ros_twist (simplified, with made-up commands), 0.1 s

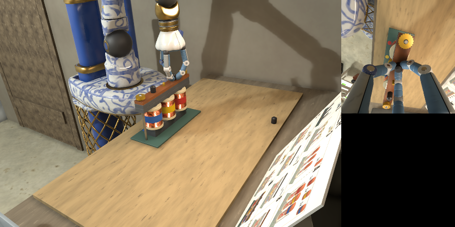R 396 -35 171, 1 -1 -100, 99 -10 1, 9, tips 0 -13 145, 12 6 146, -9 6 145. Base. Camera 1045 -654 498, -66 60 -46, 70 71 -9

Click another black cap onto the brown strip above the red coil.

twist: {linear: {x: 0.007, y: -0.003, z: 0.027}, angular: {x: 0.00, y: -0.04, z: 0.00}}
gripper: {position: 0.010}
thumb: {thumb_x: 0.000, thumb_y: 0.000, thumb_z: 0.000}
index: {index_x: 0.000, index_y: 0.000, index_z: 0.000}
middle: {middle_x: 0.000, middle_y: 0.000, middle_z: 0.000}
cmd_vel: {linear: {x: 0.000, y: 0.000}, angular: {z: 0.00}}
